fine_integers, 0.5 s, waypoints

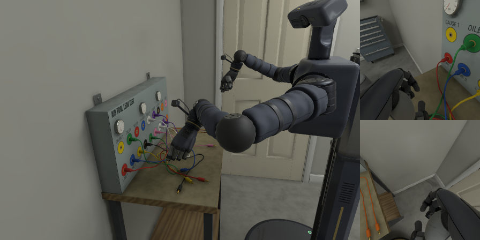R 466 -303 1050, -8 52 -85, 70 -58 -42, 11, tips 17 28 106, 17 66 108, 6 43 74, -10 40 66, -22 39 60. L 517 350 948, 43 3 -90, 8 -100 0, 11, tips 17 -28 106, 17 -66 108, 6 -43 74, -10 -40 66, -21 -39 59. Base. Camera 170 988 1369, 40 -85 -35, -91 -41 -5
46599,-30255,105035,-23969,-10132,-1795,1099,1748,2846,10646,1745,6554,10767,636,4337,7412,-958,4008,6644,-2156,3878,5961,51725,34974,94818,-30443,-1153,-6902,1112,1722,-2832,10632,1740,-6573,10755,644,-4315,7429,-968,-4009,6618,-2124,-3925,5898,0,0,0

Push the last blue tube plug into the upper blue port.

46656,-30261,105008,-23975,-10130,-1793,1082,1742,2853,10653,1741,6517,10761,631,4333,7394,-961,4013,6641,-2140,3871,5961,48482,33796,90099,-30958,275,-5680,1080,1735,-2864,10632,1702,-6582,10760,643,-4360,7360,-972,-4012,6625,-2104,-3931,5902,2,0,-2
